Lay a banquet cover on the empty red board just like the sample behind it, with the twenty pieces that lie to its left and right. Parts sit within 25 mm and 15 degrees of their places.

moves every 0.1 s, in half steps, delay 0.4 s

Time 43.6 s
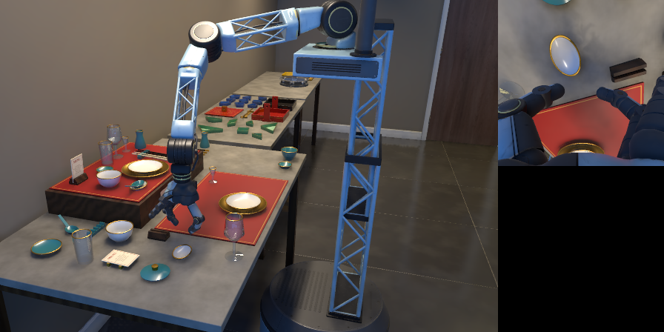C522 R446691581499600502417498556054t500459665i530625657m500536664r470619662e461546669

Rr500507494
Rr500508493
Rr500503497
R500500500
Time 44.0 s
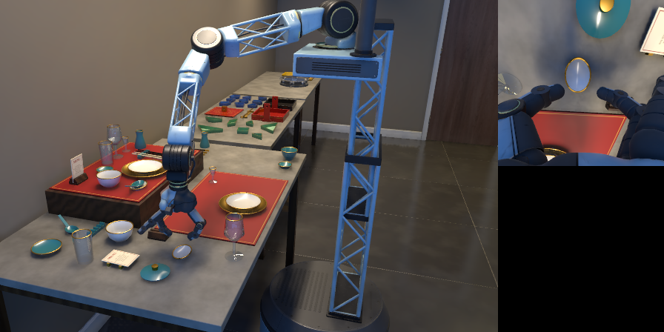C522 R445692570499600501403499524054t500460662i530625657m500537664r470618663e464550658

hold
R502512500
R504526499
R508544498
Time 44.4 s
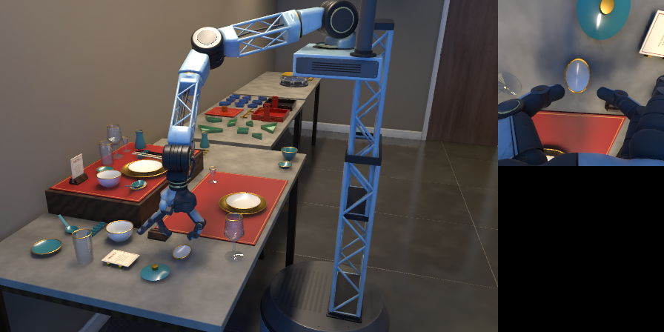C522 R445692570498600500403498524054t500461662i530625657m500537664r470625657e464550659

R508552498
R506550501
R500538502
R500526502
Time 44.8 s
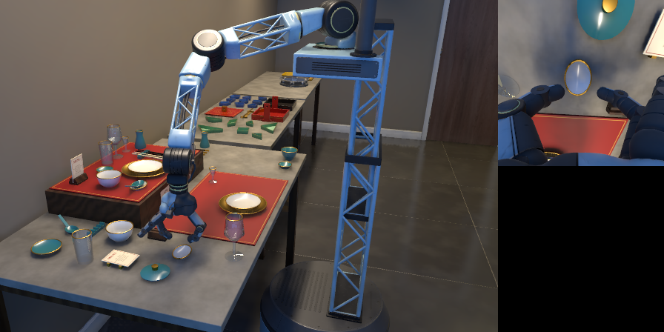C522 R446697570499600500403499524054t500461662i530625657m500537664r470625657e465554657

R500516500
R502510500
hold
hold
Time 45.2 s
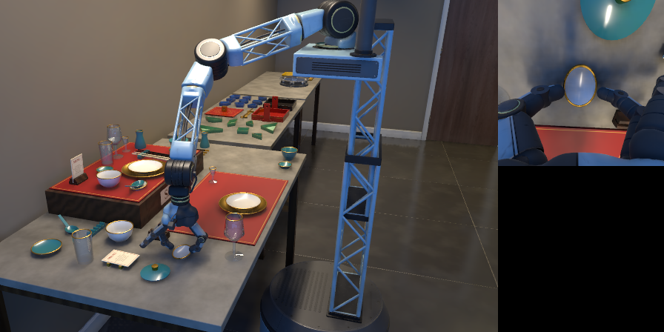C522 R446705570499600501403499524054t500461662i530625657m500537664r470625657e468560655

Rm500499500
Rt500500501m500498500
Rt500503500i500497502m500493498r500497503
Ri500495504r500493506
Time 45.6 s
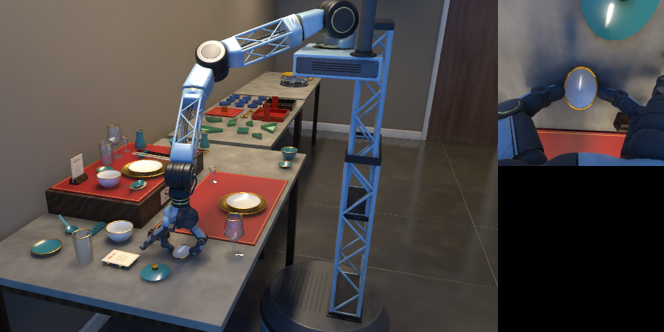C522 R447706570499600500403499524054t500461661i530625657m500538664r470625657e468561655

Ri500493506
Rt500503500i500494505m500496500
Ri500493505r500495503
Rt500504500m500497500r500495504
hold
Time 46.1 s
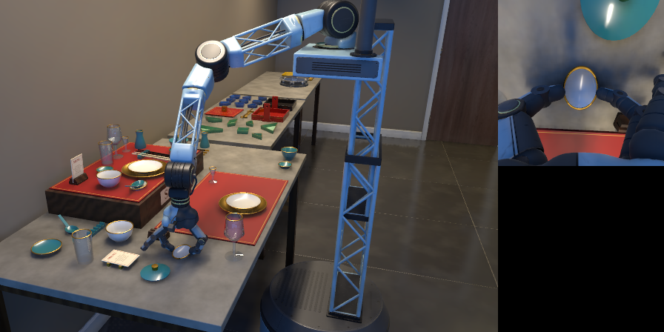C522 R446706570499600500403499524051t500461661i530621660m500535663r470621661e468561655

hold
R500486502i500499501r500498501
R502466508
R507446531500502500500t500503498m500496498e476452545
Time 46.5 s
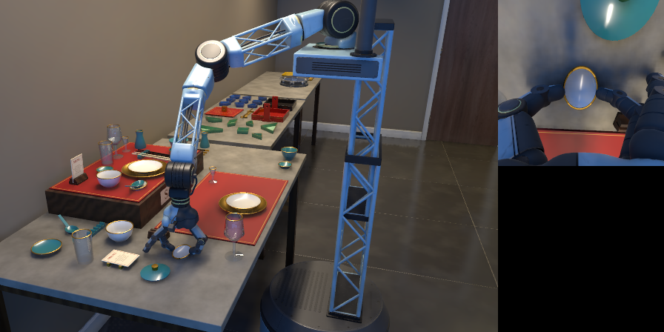C522 R446706570498600500403498524051t500461661i530613666m500535663r470615665e468561655

R516438560i500498501m500495498r500498501
R530446593t500503498i500496502m500494497r500497502
R545464613t500504498i500495503m500493497r500495503
R565484616t500505498i500495503m500492497r500494504
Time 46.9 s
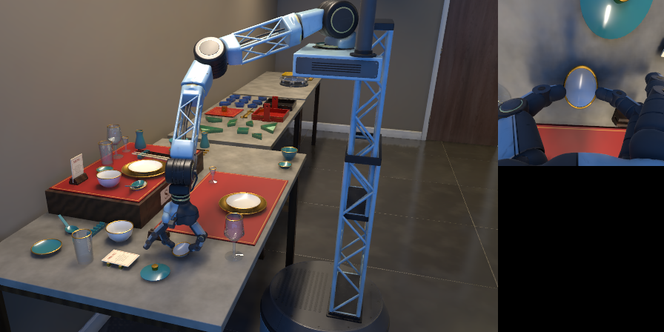C522 R447700572498600500403498525048t500463661i530612666m500534663r470612667e465555659

R582494610t500506498i500495503m500491497r500494504e488466581
R599502596501502498500i500494504m500490496r500494503e494480569
R609506579t500507498i500494504m500489496r500494503e498494552
R621510558t500507497i500494503r500494503e501510531
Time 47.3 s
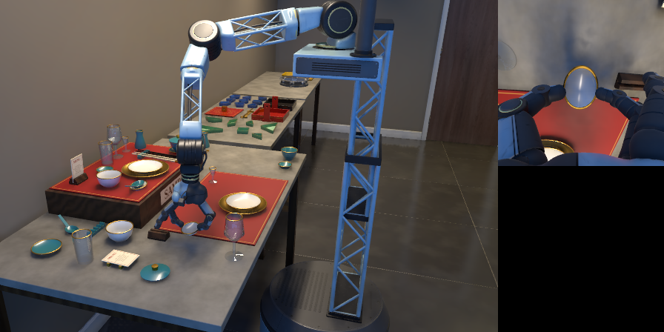C522 R456692593497600500403498525049t500463660i530608669m500534663r470608669e460542677

R627516540t500508497i500494503m500488496r500495503e504526516
R621524525e507542503
R606528512500502500500i500496502r500496502e509550494
R575534505e509550487
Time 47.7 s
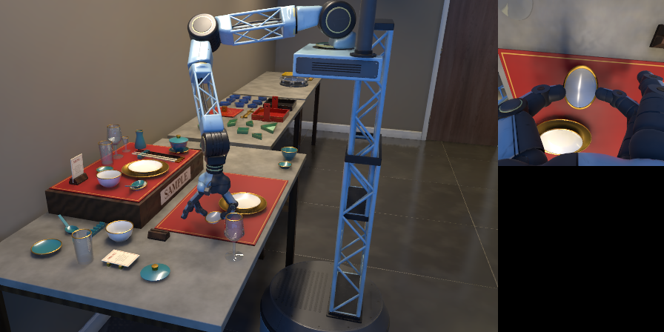C522 R474693609498600500403498526048t500463661i530602673m500534663r470601673e459540687

R543536500e509544487
R516530500e507530494
R504522499
R500512500
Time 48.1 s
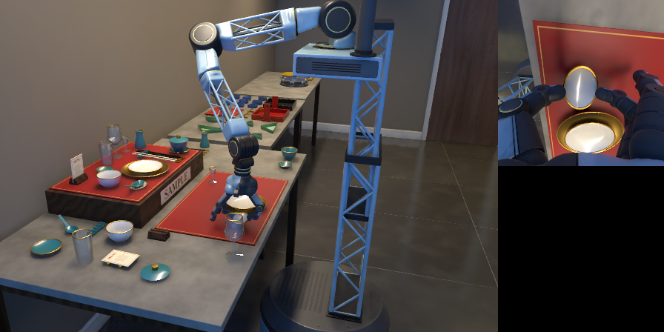C522 R499699614497600500404497527048t500463661i530596676m500534663r470596676e460550688

hold
hold
Rt500506498m500491497
Rt500502499m500497499
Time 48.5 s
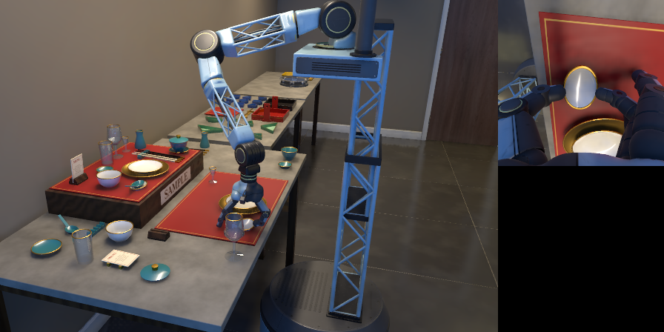C522 R501704614498600500404498527048t500463661i530595676m500534663r470596676e461555687

Rt500500501m500500501
Rm500501502
Rt500499501m500501502
Rt500498502m500502503
Rt500496505i500505497m500503505r500505497
Ri500516491m500504504r500516491
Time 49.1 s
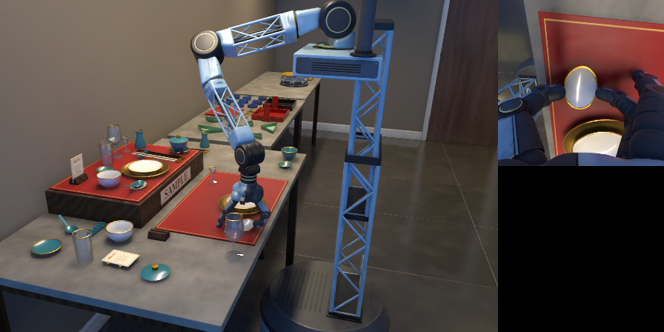C522 R501704614498600500404498527049t500462661i530595676m500535663r470595676e461555687

Ri500517491r500517490
Ri500515491r500515491
Ri500510493r500510493
Rr500506496
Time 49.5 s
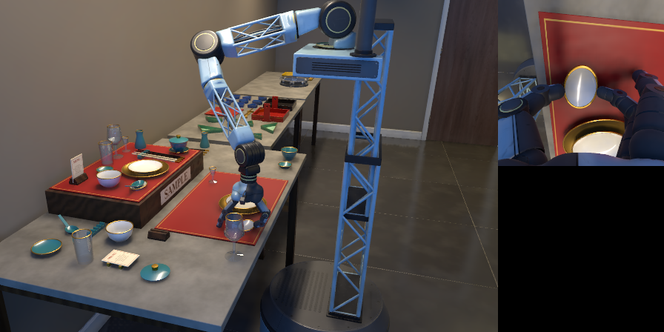C522 R501704614498600500404498527056t500459665i530600673m500539669r470601673e461555687

R500496500t500499500
R500494500
R500492500i500502499r500502499
R502482501i500504497m500501500r500504497
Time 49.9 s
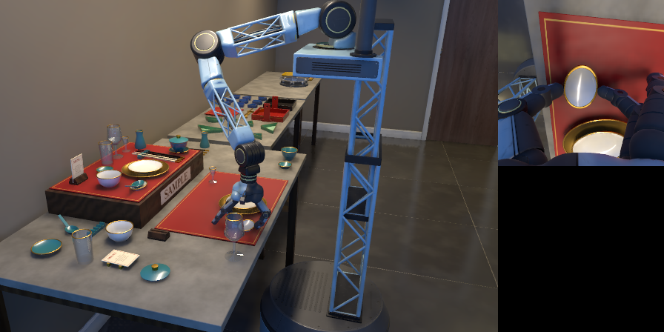C522 R501704614498600500404498527058t500458667i530617663m500539669r470617663e461555687

R502472500i500505496r500505496
R500468500
R498470500i500504496r500503497
R500480500
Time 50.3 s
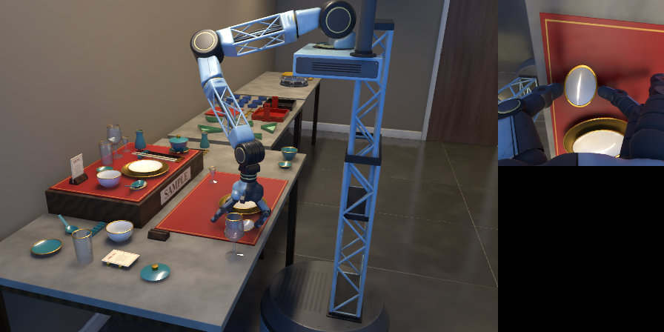C522 R501702614498600500404498527059t500457667i530620661m500540669r470620661e461553687

R500492500r500502498
Ri500504496r500504497
hold
Ri500503497r500503497
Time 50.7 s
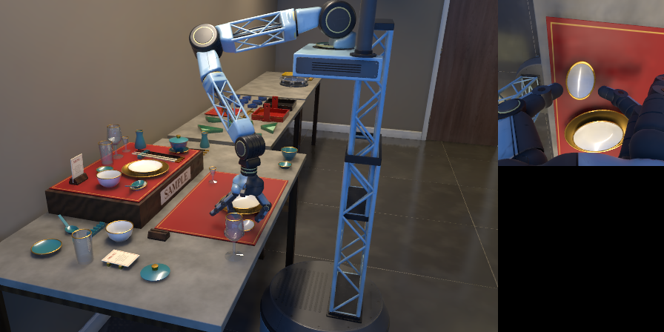C522 R501696614498600500404498527060t500457667i530622660m500540669r470622659e460548688

Rt500493504i500498501m500507504r500497503
Rt500477511i500488509m500523510r500485512
Rt500465511i500478513m500536510r500474518
Rt500458504i500481510m500535505r500471517
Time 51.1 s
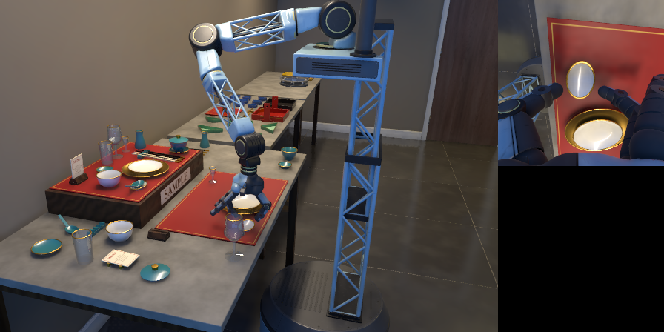C522 R501696614498600500404498527060t500457667i530621660m500540669r470625657e460548688

Rt500471500i500488506m500528500r500479511
Ri500491503
Rt500494499
Rt500497499
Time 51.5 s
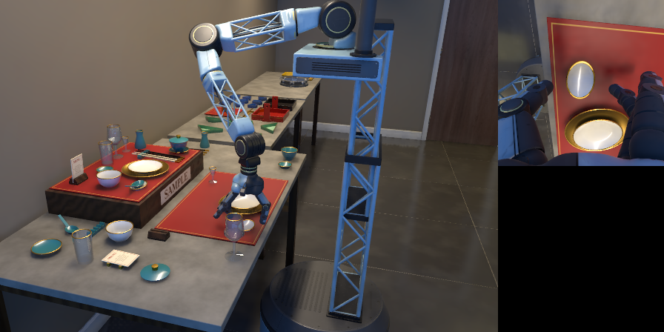C522 R501696614498600500404498527127t500424679i530599675m500575680r470602673e460548688

R498498500t500500499i500497501m500499500r500497500
R487484505500502500500t500504499i500495500m500495499r500494500e498488511
R471466509500506500500i500494500e495470524
R450440516500510500500t500504500m500496500r500496500e492444537
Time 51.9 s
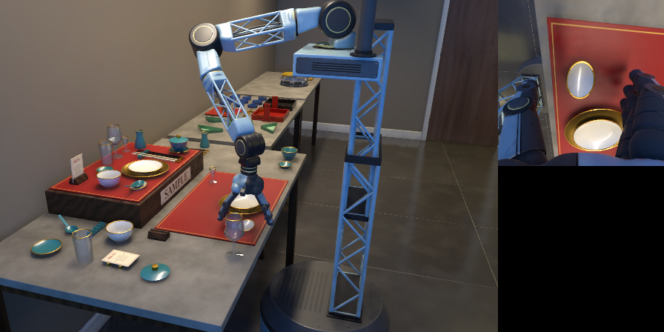C522 R501696614498600500404498527152t500408677i530590678m500590678r470591678e460548688

R433420520500512500500t500501500i500500501m500501500r500499500e492420543
R419406521500514500500t500504502i500498501m500498501r500497501e494402551
R417402524500516498500t500501500i500499500m500498500r500499500e499402549
R419404523500516498500t500502501m500498500e505408548
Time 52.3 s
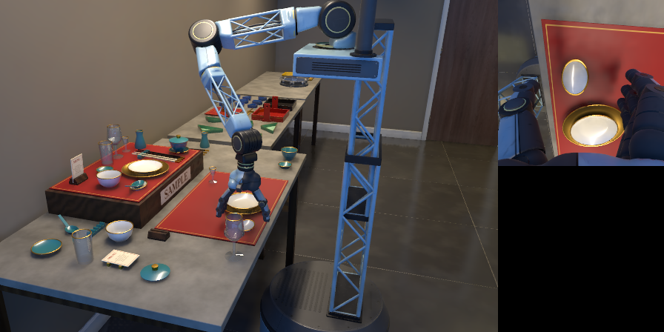C522 R497691615498600500404498529150t500412676i530584678m500585678r470585678e459545690

R425412522502514500500t500506502i500497501m500497501r500497501e507416546
R442432516502510500500t500499499i500500499m500500499r500500499
R462456511500508500500t500500499i500499500m500499500r500499500
R481480505t500504500i500498500m500498500r500498500
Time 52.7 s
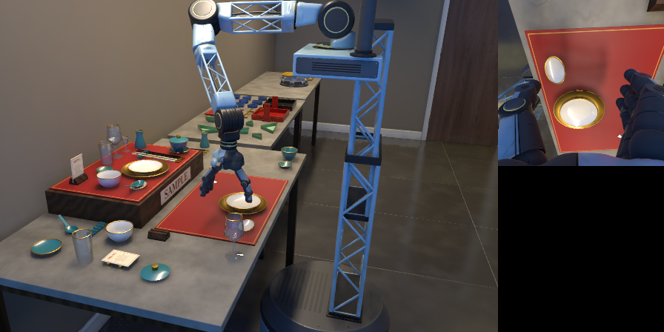C522 R479669620498600500409498541145t500415677i530583679m500583679r470583679e459522703

Rt500499499i500501500m500501500r500501500
hold
hold
B500500502
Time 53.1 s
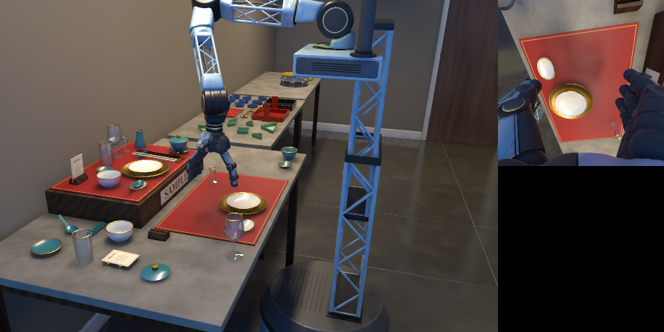C522 R470659622498600500411498546142t500417677i530582678m500582678r470582678e460513708

B500500506
B500500514
B500500522
B500500529
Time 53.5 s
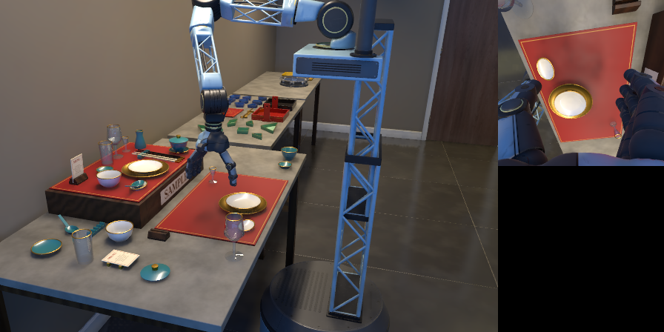C522 R470659622498600500411498546144t500416676i530583678m500583678r470583678e460513708

R502498498 B500500536
B500500543
B500500550
B500500555
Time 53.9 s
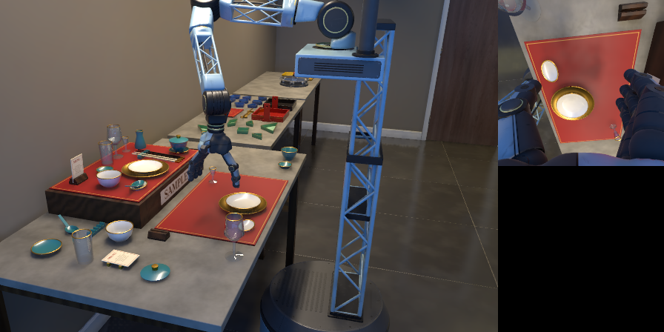C522 R473659616498600500409498542144t500415676i530583678m500583678r470583678e459513703

R502500500 B500500561
B500500565
B500500570
B500500574
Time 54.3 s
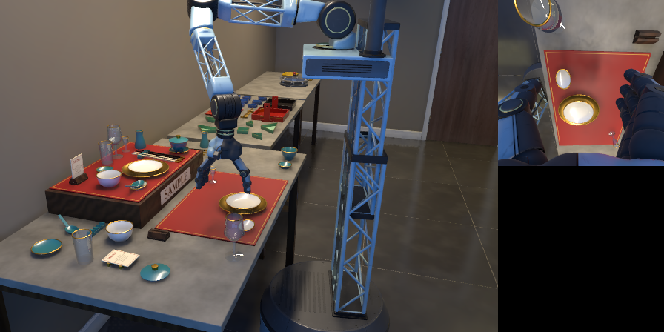C522 R483659601498600500404498530144t500415676i530583678m500583678r470583678e458513686

R500500500 B500500577
B500500579
B500500581
B500500583
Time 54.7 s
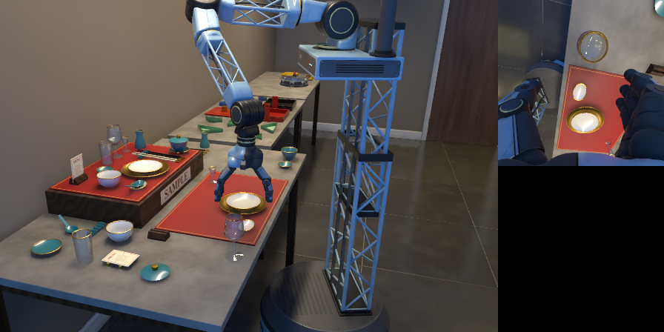C522 R504659578498600500400498508144t500415676i530583678m500583678r470583678e461513653

B500500583
B500500583
B500500582
B500500580
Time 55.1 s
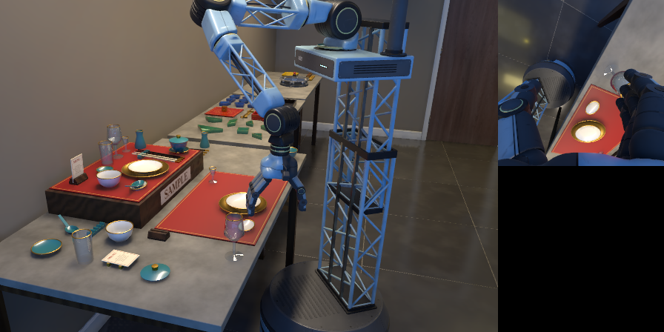C522 R527659561498600499401498488144t500415676i530583678m500583678r470583678e469513630

B500500578
B500500575
B500500571
B500500566
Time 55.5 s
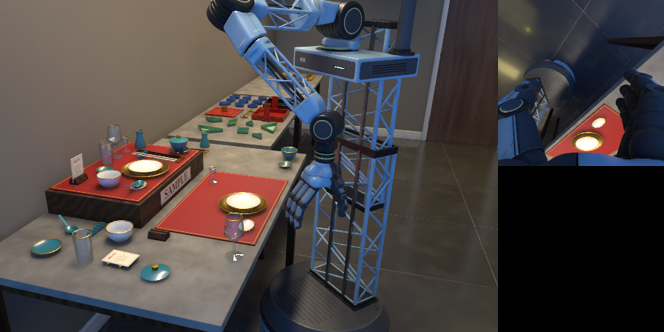C522 R563659547498600499408498462144t500415676i530583678m500583678r470583678e491513594

B500500561
B500500556
B500500551
B500500545
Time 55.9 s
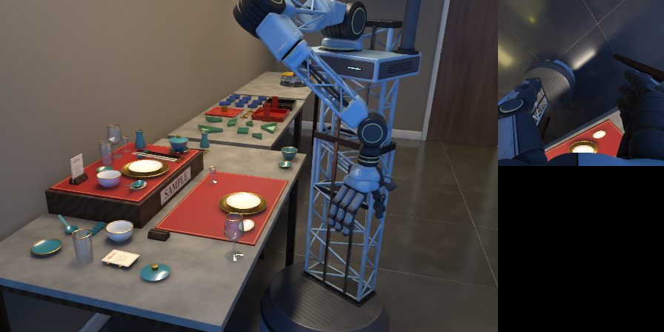C522 R589659543499600499416498445144t500415676i530583678m500583678r470583678e506513578

B500500538
B500500530
R497500499 B500500523
B500500516
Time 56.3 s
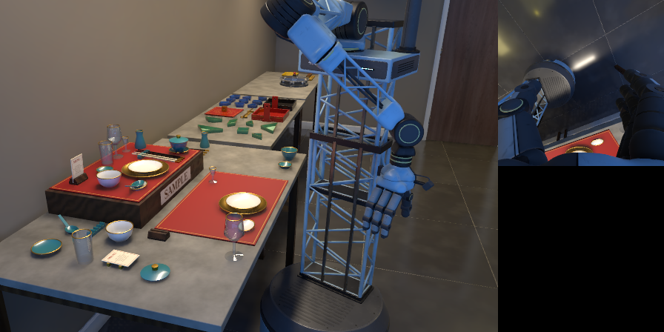C522 R613659543499600498427498432144t500415676i530583678m500583678r470583678e529513562

R496500500 B500500508
B505500502
B518500500
R499500498 B533500500
